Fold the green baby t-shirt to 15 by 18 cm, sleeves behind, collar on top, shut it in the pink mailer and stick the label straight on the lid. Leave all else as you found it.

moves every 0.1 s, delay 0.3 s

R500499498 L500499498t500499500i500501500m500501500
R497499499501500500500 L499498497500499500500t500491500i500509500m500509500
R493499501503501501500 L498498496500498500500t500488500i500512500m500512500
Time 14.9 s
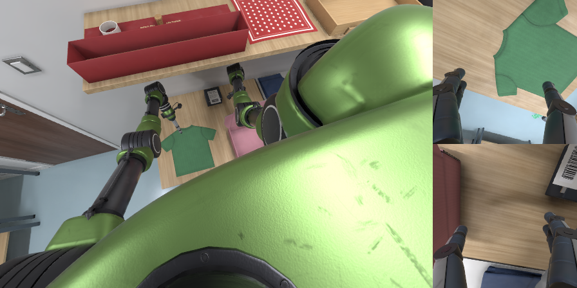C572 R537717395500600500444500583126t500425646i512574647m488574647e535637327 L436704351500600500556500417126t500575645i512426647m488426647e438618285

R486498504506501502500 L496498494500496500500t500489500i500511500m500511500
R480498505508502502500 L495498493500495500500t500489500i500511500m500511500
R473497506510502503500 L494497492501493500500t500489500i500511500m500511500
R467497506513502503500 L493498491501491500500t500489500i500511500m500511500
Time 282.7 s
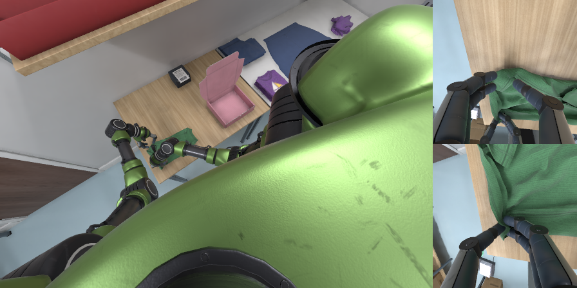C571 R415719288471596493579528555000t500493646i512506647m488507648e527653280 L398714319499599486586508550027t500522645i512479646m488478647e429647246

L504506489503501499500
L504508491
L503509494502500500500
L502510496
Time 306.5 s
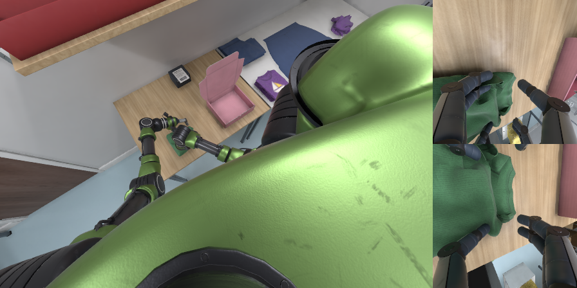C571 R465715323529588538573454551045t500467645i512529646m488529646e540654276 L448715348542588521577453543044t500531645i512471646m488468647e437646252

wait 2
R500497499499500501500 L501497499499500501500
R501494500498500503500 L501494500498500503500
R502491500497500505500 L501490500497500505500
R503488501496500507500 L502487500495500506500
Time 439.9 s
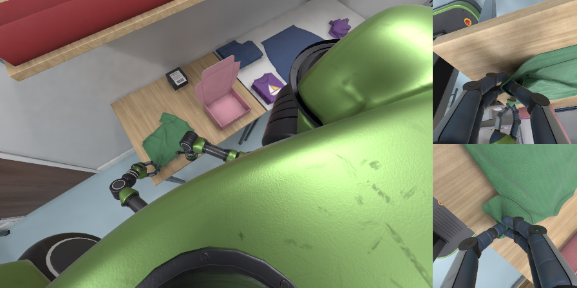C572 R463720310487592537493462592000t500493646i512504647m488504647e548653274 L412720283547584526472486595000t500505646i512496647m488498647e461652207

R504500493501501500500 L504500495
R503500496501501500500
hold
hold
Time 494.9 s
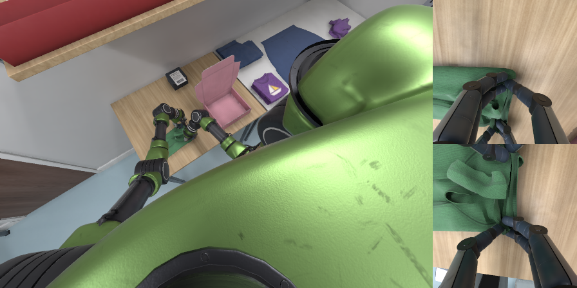C572 R459723333485599505572507570000t500492645i512504647m488505647e537653279 L441723356495600495575507566000t500508646i512496647m488496646e441638266

R507489499506509508500 L509488502504509507500
R508488499506509509500 L511488501504510507500
R508487500506509510500 L512487501504510508500
R509487500506508510500 L512486502504509509500
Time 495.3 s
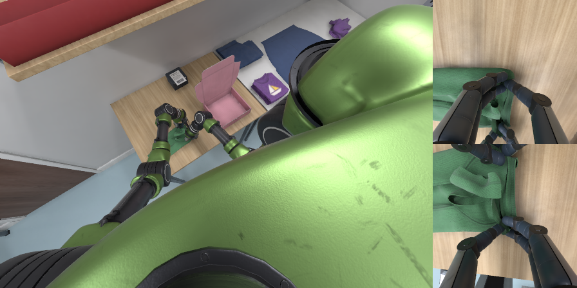C572 R460721333479597510576510565000t500492645i512504647m488505647e541653275 L442721356489599499579510560000t500508646i512496647m488496646e443640263

R510486500506506511500 L513485503504507510500
R511486500506504512500 L514485503504505511500
R512484500506504513500 L516484503504503512500
R513484500506503513500 L518483503504503512500
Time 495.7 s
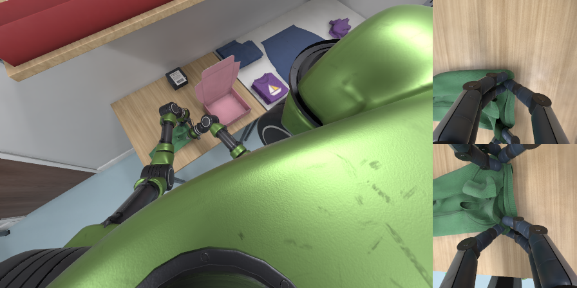C572 R463716334470593520581514557000t500492645i512504647m488505647e548653267 L446717357479598506585515551000t500508646i512496647m488496646e446642261

R513484500506503513500 L518483502504502512500
R512485500505502511500 L516484502504502511500
R511487500504502509500 L514486502504502509500
R508489499503502507500 L511489501503502507500
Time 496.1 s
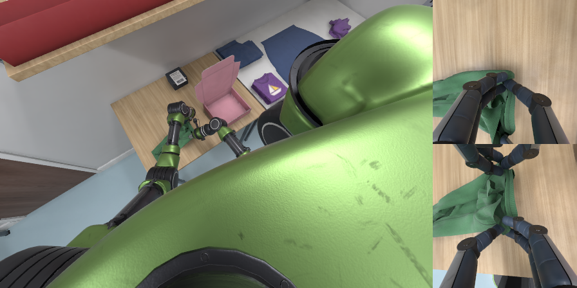C572 R466712334459587527581522555000t500492645i512504647m488505647e552651258 L450712359468594511585523548000t500507646i512496647m488496646e451643258

R506492499503501505500 L508492500502501505500
L504495499
R501498499501500501500
hold
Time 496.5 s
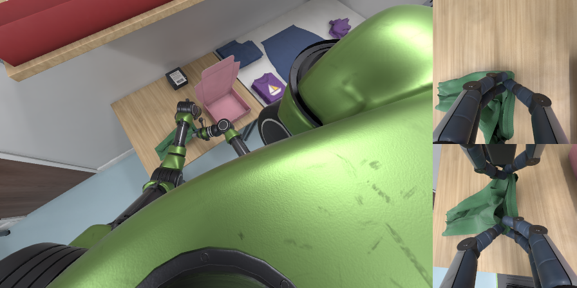C572 R470706335448579533579530554000t500492645i512504647m488505647e553649251 L456706360456588517582532546000t500507646i512496647m488496646e454643257

hold
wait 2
B500497500
B500490500
B500481500
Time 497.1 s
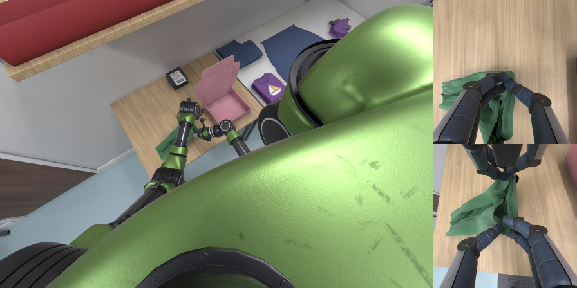C572 R471705335446577534578531554000t500492645i512504647m488505647e553649250 L457705360454587517582534546000t500507646i512496647m488496646e455643257

B500471500
B500463500
B500456500
B500450500
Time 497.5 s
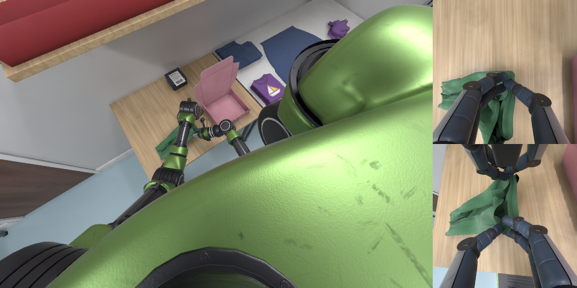C572 R473705336447577535579530554000t500492645i512504647m488505647e556649252 L459705361454587518582534547000t500507646i512496647m488496646e457643259

B499444501
B499440501
B500438500
L501499500 B500438500
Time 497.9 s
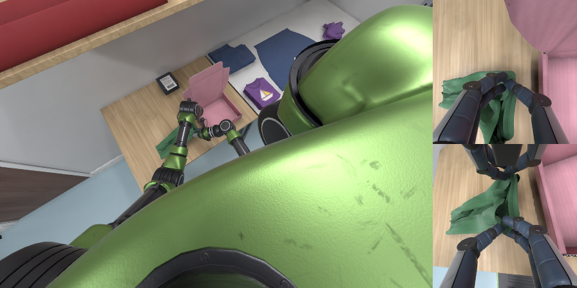C572 R468708336446577534578531554000t500492645i512504647m488505647e550651252 L454708362454587517582534547000t500507646i512496647m488496646e452646259

B500438500
B500439500
B500442500
B499447501
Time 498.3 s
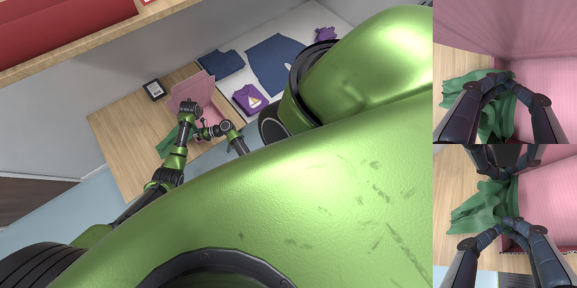C571 R476703340446577534578531554000t500492645i512504647m488505647e558646256 L462703366454587517582534547000t500507646i512496647m488496646e460641263

B499453501
B500460500
B500467500
B500476500
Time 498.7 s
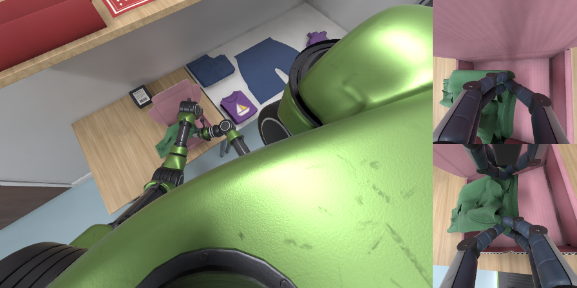C572 R473705335446577534578531554000t500492645i512504647m488505647e555649250 L459706361454587517582534546000t500507646i512496647m488496646e456643258

B500485500
hold
hold
R499499498
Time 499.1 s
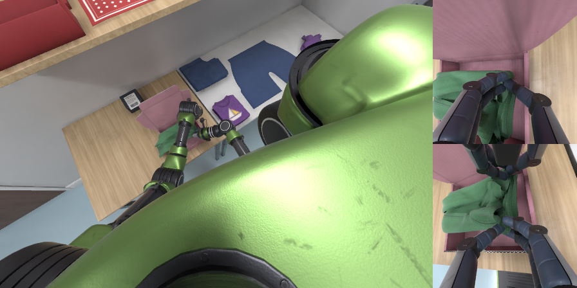C571 R471704339446577534578531554000t500492645i512504647m488505647e554647254 L457704364454587517582534546000t500507646i512496647m488496646e455642262

hold
hold
hold
hold
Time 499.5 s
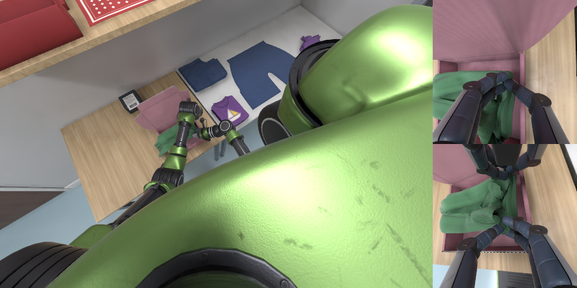C572 R470707331446577535579531554000t500492645i512504647m488505647e553651246 L457707357454587518582534546000t500507646i512496647m488496646e454645254

hold
hold
R500499499501500499500 L500499499501500499500
R502498500501500498500 L502498500501500498500
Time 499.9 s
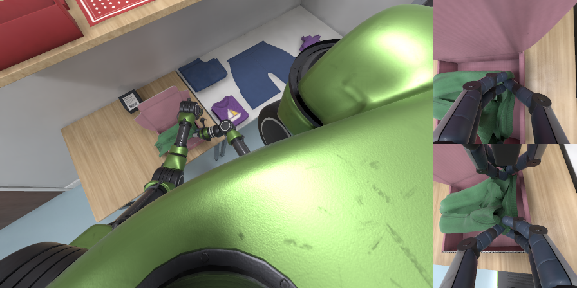C572 R471707332446577535579531554000t500492645i512504647m488505647e553651246 L457707357454587518582534546000t500507646i512496647m488496646e455645254

R504498502502500497500 L504497502502500497500
R506497503503500496500 L505497503503500496500
R508497505503500494500 L507496505504500494500
R509496506504500493500 L509496506505500493500
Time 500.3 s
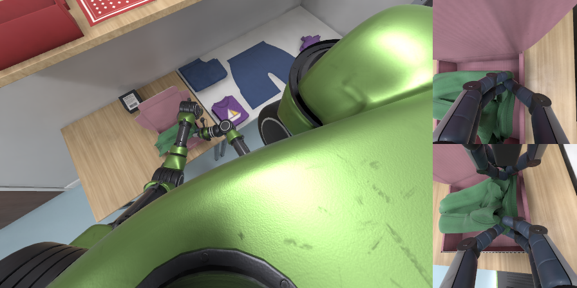C572 R471707332447577535579530554000t500492645i512504647m488505647e553651247 L458707358455587518582533546000t500507646i512496647m488496646e455645254

R510496507504500492500 L511495507506500493500
R511496507505500492500 L511496507505500493500
R512497508504500492500 L512496508505501493500
R513497508504500493500 L512497508505501493500
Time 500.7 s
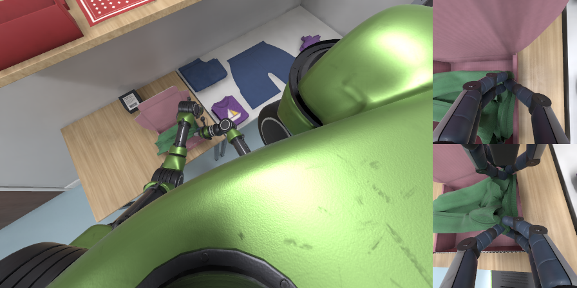C572 R474706334452579538581523555000t500492645i512504647m488505647e553651246 L460706359460589522584526548000t500507646i512496647m488496646e454646254

R513497508503500493500 L513497509504500494500
R514497508503500494500 L514497509503500494500
R514497509503500495500 L515497509502500494500
R515498509503500495500 L515498509502500494500
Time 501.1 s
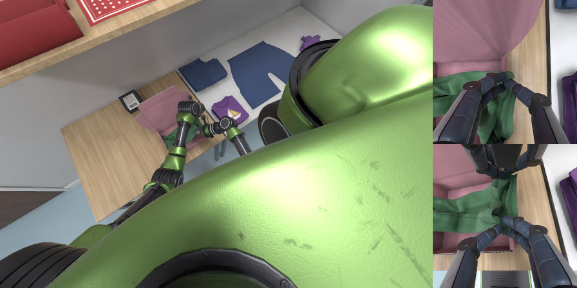C572 R478705337459581542582512556000t500492645i512504647m488505647e552651246 L465705363468591527586516549000t500507646i512496647m488496646e454646254

R514498509502500496500 L514498508501500495500
R512498507502500496500 L512497507501500496500
R509498505501501497500 L509498505501500497500
R507499503 L507499504501500498500
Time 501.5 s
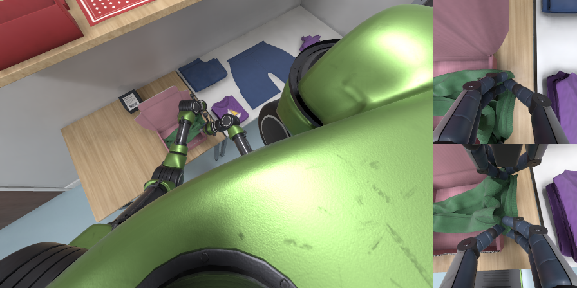C572 R484705341465582545583505556000t500492645i512504647m488505647e550651246 L470705366475592530587508549000t500507646i512496647m488496646e455644256

R504499502
R502499500501500499500
hold
hold
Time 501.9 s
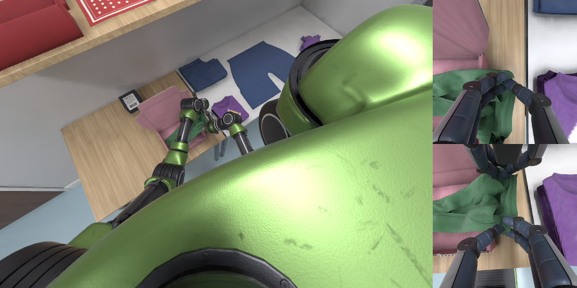C572 R487704343468583546583501556000t500492645i512504647m488505647e549651246 L474704369478593531587504549000t500507646i512496647m488496646e456643258

hold
hold
R500499499
R500498499 L500498499
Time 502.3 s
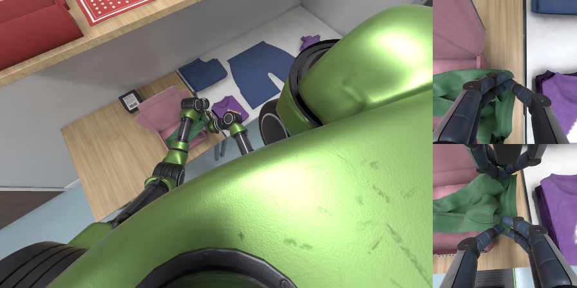C572 R488704344469583547583500556000t500492645i512504647m488505647e549651246 L474704369479593531587504549000t500507646i512496647m488496646e456643259

R500496499 L500496499
R500493499 L500492499
R500490499 L500490499
R500487499 L500487499
R500484499 L500484500
R501482500 L501481500
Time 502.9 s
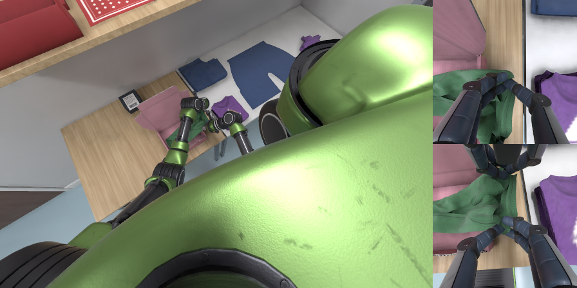C572 R488703344469583547583500556000t500492645i512504647m488505647e549651246 L474703369479593531587504549000t500507646i512496647m488496646e456643259

R501481500 L501480500
R501482500 L501482499
R500484499 L500484499
R500487499 L500487499
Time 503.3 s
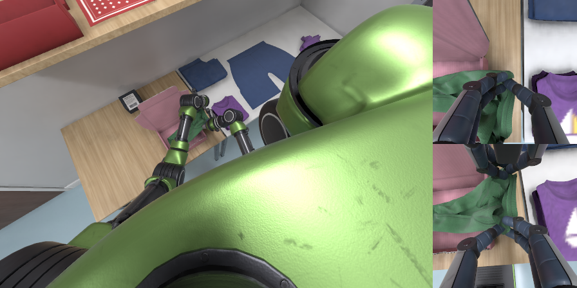C572 R488697344469583547583500556000t500492645i512504647m488505647e549651246 L475697370479593531587504549000t500507646i512496647m488496646e456643258

R500490499 L500490499
R500493499 L500493499
L500496499
hold
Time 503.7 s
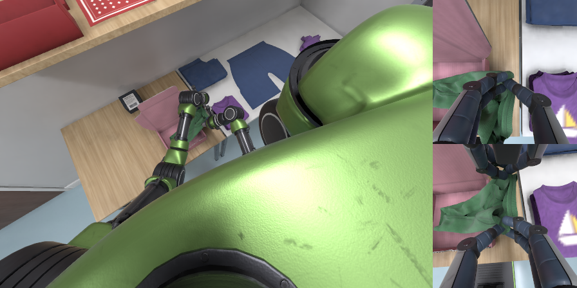C572 R488692344469583547583500556000t500492645i512504647m488505647e549651246 L475692370479593531587504549000t500507646i512496647m488496646e456643259

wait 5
R499499498
hold
hold
hold
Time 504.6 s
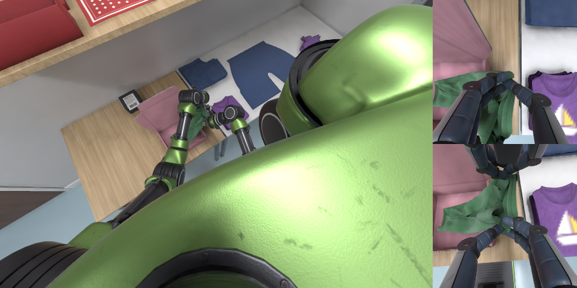C572 R488691344469583547583500556000t500492645i512504647m488505647e548651247 L475691370479593531587504549000t500507646i512496647m488496646e456643259

R499497498 L499497498
R499494498 L499494498501500499500
R498490498501500499500 L498490498501500498500
R498487497502500498500 L497487497502500498500
R497485497502500497500 L496485497502500498500
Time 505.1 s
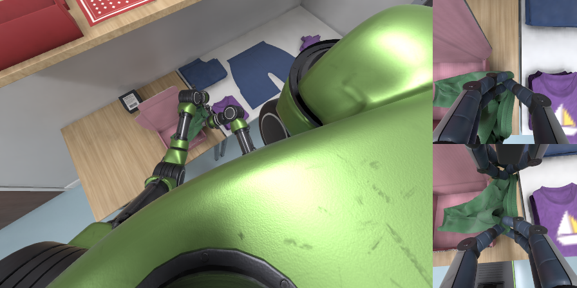C572 R488691344469583547583500556000t500492645i512504647m488505647e549651246 L475691370479593531587504549000t500507646i512496647m488496646e456643259

R497485496 L496485496502500498500
R497487497501500498500 L497487497501500498500
R498490498 L498490497501500498500
R499494498
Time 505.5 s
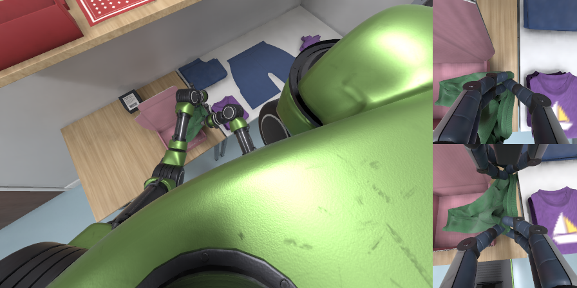C572 R487686344471583548583497556000t500492645i512504647m488505647e550651247 L474686369481593533587500549000t500507646i512496647m488496646e455643257

hold
hold
hold
hold
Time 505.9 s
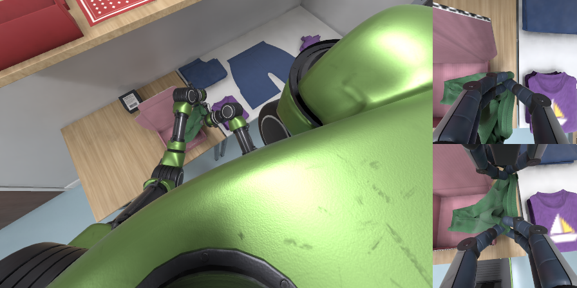C572 R487683343472583548583495556000t500492645i512504647m488505647e550651248 L473683369483593534587498549000t500507646i512496647m488496646e455644257

hold
R498500498501500499500 L498500498
R495501496 L495501496501500499500
R492502493502500498500 L491502493501500498500
R490503491502500498500 L488503490502500498500
R486505489502499497500 L484505488502500497500
R484506488503500497500 L482506486503500496500
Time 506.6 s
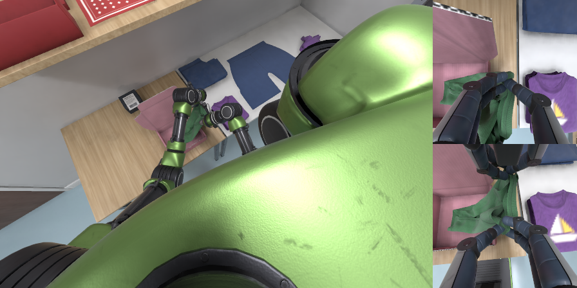C572 R486684343473583549583495556000t500492645i512504647m488505647e551651248 L473684369483593534587498549000t500507646i512496647m488496646e454644256

R482507487503500496500 L480507486503500496500
R482507487503500496500 L480507486503500496500
R482507487503499496500 L480508486503500496500
R483507487503500496500 L481507486503500496500
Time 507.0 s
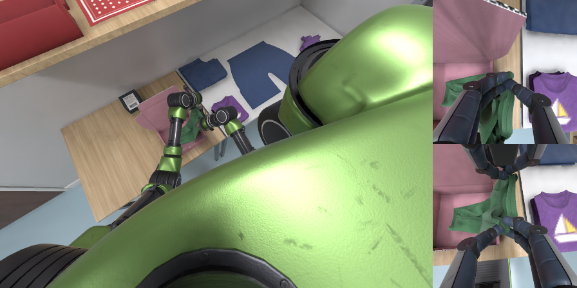C572 R482685340475582551582490556000t500492645i512504647m488505647e554651248 L468685365487592536587493549000t500507646i512496647m488496646e452647251

R483507486503500496500 L480508485503500496500
R483508486503500496500 L481507485503500495500
R483508487503500495500 L480508485503500495500
R483509487503500495500 L481508486503500495500
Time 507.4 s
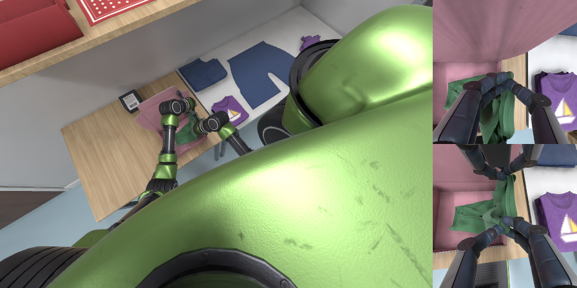C572 R476688336480582554582484555000t500492645i512504647m488505647e559651252 L461688361491591540587487548000t500507646i512496647m488496646e448650244

R483509488504500495500 L481509486503500496500
R483510487503499496500 L481510486503499496500
R483510487503499496500 L481510486504499496500
R484511488503500495500 L482510487504500495500
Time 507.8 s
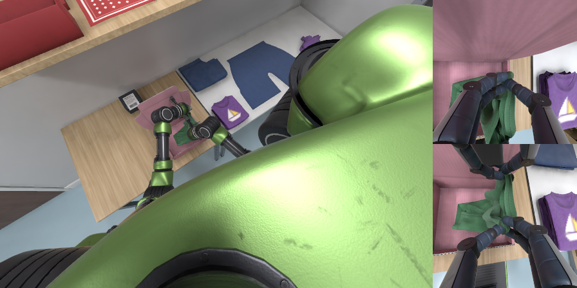C572 R470691332485581557581477554000t500492645i512504647m488505647e561652257 L454691356497590543586480548000t500507646i512496647m488496646e446652238

R484511488503500495500 L482511487504500495500
R485512488503500495500 L482512487503500495500
R485513489503500496500 L482513487503500495500
R486513489503500496500 L483514487503500496500
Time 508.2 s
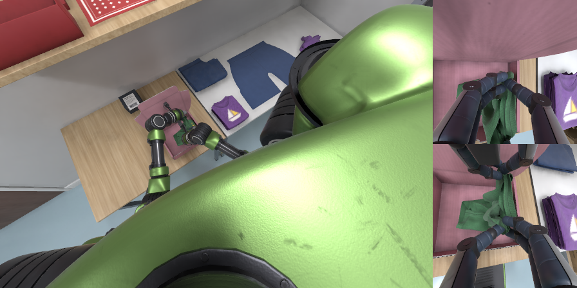C572 R464695328488579560579471554000t500492645i512504647m488505647e559653263 L448694352501589546584475548000t500507646i512496647m488496646e445653232

R486513489503500496500 L484514488503500496500
R486513489503500496500 L484514488503500496500
R487515489503500496500 L484515488503500496500
R487515490503499496500 L485515488503500496500
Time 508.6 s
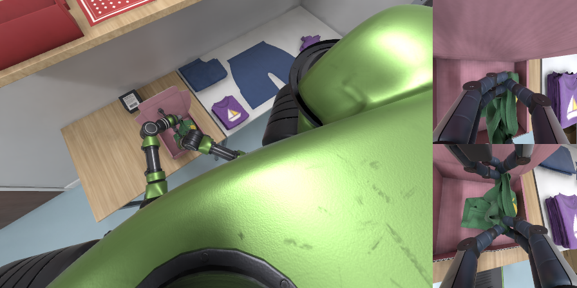C572 R459699325494577563577464552000t500492645i512504647m488505647e556654267 L442699348507587550582467546000t500507646i512496647m488496646e444654228

R489514491502499496500 L487514490503500496500
R490511492502500497500 L489512492502500497500
R493509494501500498500 L492510493502500497500
R495506495501500499500 L494507495
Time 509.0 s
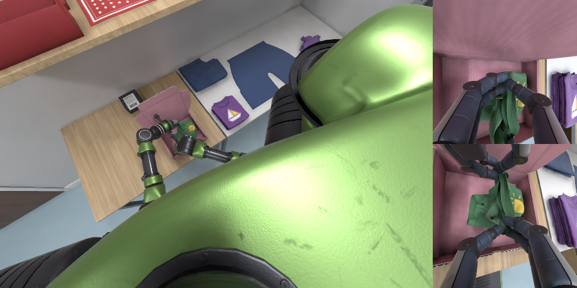C572 R454705321498575566575457551000t500492645i512504647m488505647e551655270 L436705343512584553580461545000t500507646i512496647m488496646e443655225

R498504498
hold
hold
hold
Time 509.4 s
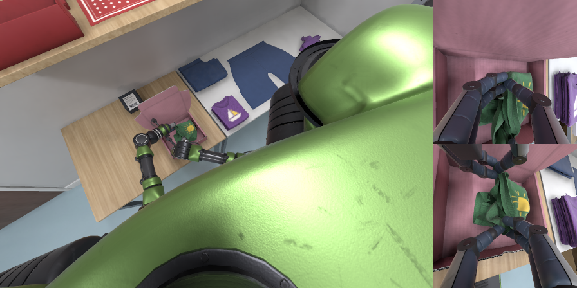C572 R451709319500574568573454550000t500492645i512504647m488505647e548655272 L432709341515582555579456543000t500507646i512496647m488496646e443655224

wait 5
R501500499 L499500498
R500501498 L498501498
R498503497 L497503497
R497504497 L497504497
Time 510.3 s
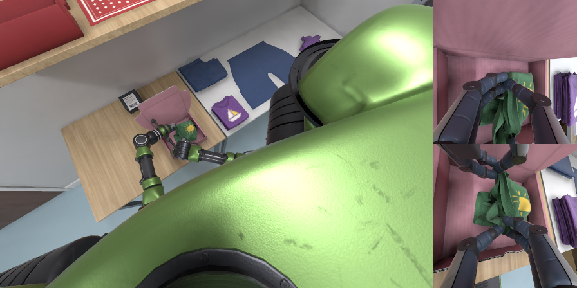C572 R450709319500573568573454550000t500492645i512504647m488505647e548655272 L432709341515582555579456543000t500507646i512496647m488496646e443655224

R496505496 L496505496500500501500
R495506496499500501500 L495506495499500501500
R495506496 L495507495499500501500
R496507497499500502500 L495507496499500501500
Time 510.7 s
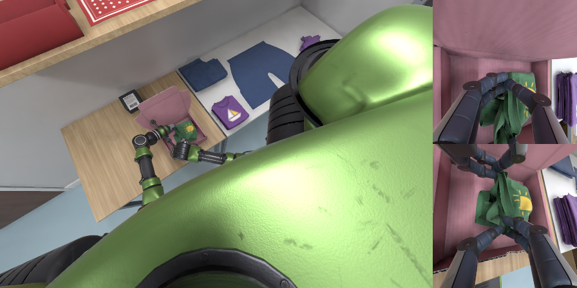C572 R450711318500573568573454550000t500492645i512504647m488505647e547655272 L431710340515582555579456543000t500507646i512496647m488496646e443655224

R497508497499500502500 L496507497499500502500
R498508497499500502500 L497508497499500502500
R498508497 L498508497499500502500
R499506498499500501500 L498507498
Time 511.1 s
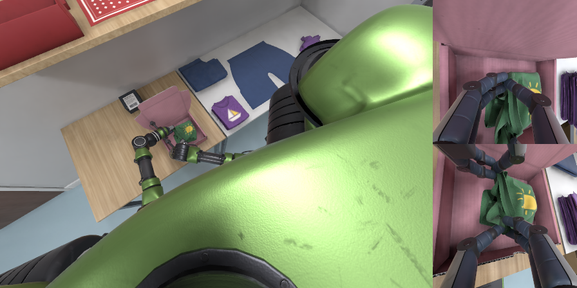C572 R448713317500574567574455550000t500492645i512504647m488505647e546655272 L429713339514583554579458544000t500507646i512496647m488496646e442655224

R499505499499500501500 L499505498499500501500
R500504499 L499503499
L500502499
L500500499500500501500
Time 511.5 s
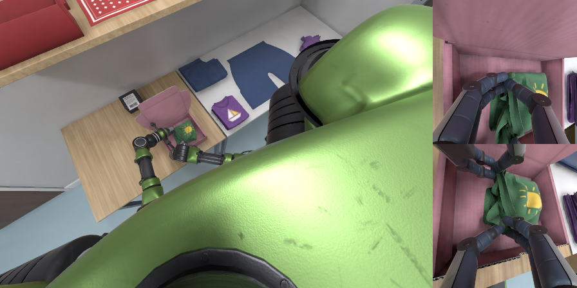C572 R447716316498575566575457551000t500492645i512504647m488505647e545656273 L428716338512584553580460544000t500507646i512496647m488496646e442655225

hold
L501499499
hold
hold
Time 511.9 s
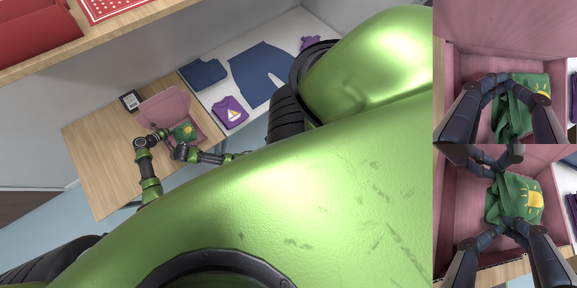C572 R447717316498575566575458551000t500492645i512504647m488505647e545656273 L427717338512584553581461545000t500507646i512496647m488496646e442655225

hold
Rt500521488i500485491m500482490 Lt500478487i500516491m500516492
Rt500506495i500499496m500497496 L501499500t500493494i500502496m500501496
R501499500t500488500i500515500m500514499 Lt500512499i500485500m500485500
Rt500481501i500520501m500519500 Lt500519500i500481500m500480500
Rt500479503i500520502m500520501 Lt500520502i500479501m500480502
Rt500489501i500510501m500511501 Lt500511501i500488501m500489501
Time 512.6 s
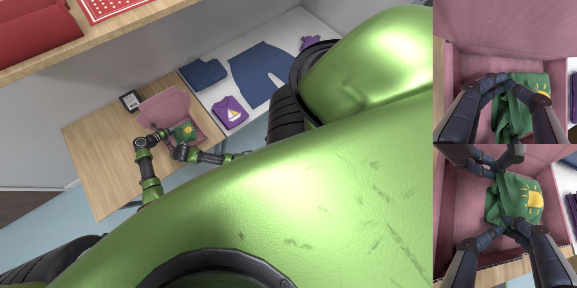C572 R447717316498575566575458551000t500493643i512506645m488507646e545656273 L428717338511584553581461545000t500507644i512495646m488494645e442655225

Rt500497500m500503500 Lt500503500i500495500m500496500
hold
Rt500501500
R501499500 L501499500
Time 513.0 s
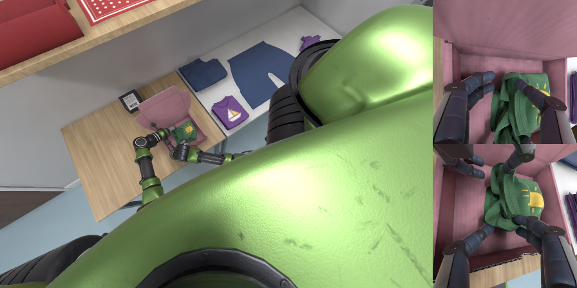C572 R447717316498575566575458551035t500473645i512525647m488526647e545656273 L428717338511584553581461545035t500526645i512474647m488475646e442655225

R502499500 L502499500
R503498500 L503498501
R503498501 L503498501
R503498501 L503498501
R502498501 L503498501m500501500
R502498500
R502498500 L502498500
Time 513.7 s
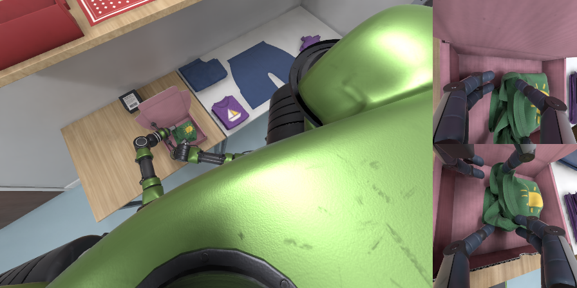C572 R448716317498575566575458551034t500474645i512525647m488525647e546655272 L428716338511584553581461545035t500526645i512474646m488474646e442655225

R502499500
hold
L501499500
hold
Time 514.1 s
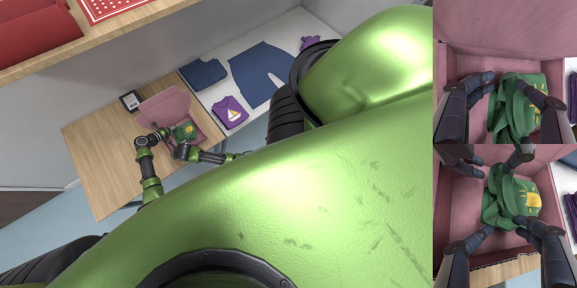C572 R448716317498575566575458551034t500474645i512525647m488525647e547655272 L429716339511584553581461545034t500526645i512474646m488475646e442655225

hold
hold
hold
R500497499500500501500 L500497499
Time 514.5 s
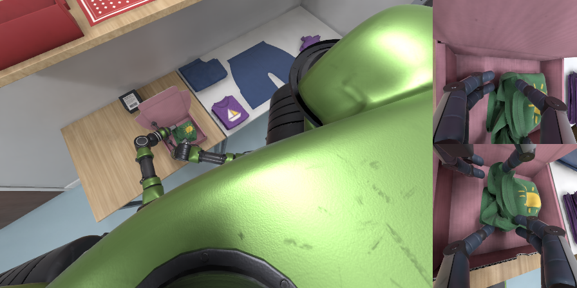C572 R448716317498575566575458551034t500474645i512525647m488525647e547655272 L429716339511584553581461545034t500526645i512474646m488475646e442655225

R499494499499500501500 L500494498500500501500
R498491498499500502500 L499491498499500502500
R498488497498500502500 L499488498498500502500
R498486497498500503500 L499485498498500503500
R498483498497500504500 L500483499497500504500
R499483498497500506500 L501483499496500506500
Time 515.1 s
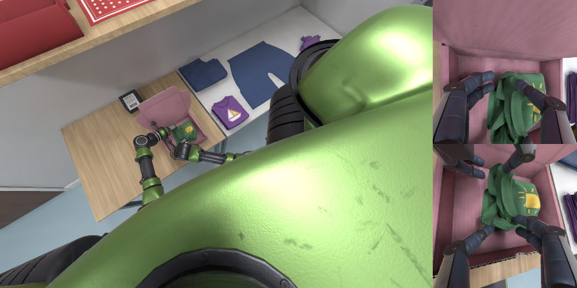C572 R448714317497576565576459551034t500474645i512525647m488525647e547655272 L429714339510585552581463545034t500526645i512474646m488475646e443655224

R499483499496500507500 L501483500496500506500
R500485499496500506500 L501485500496500506500
R500487499496500505500 L502487500496500506500
R500490499497500504500 L502490500
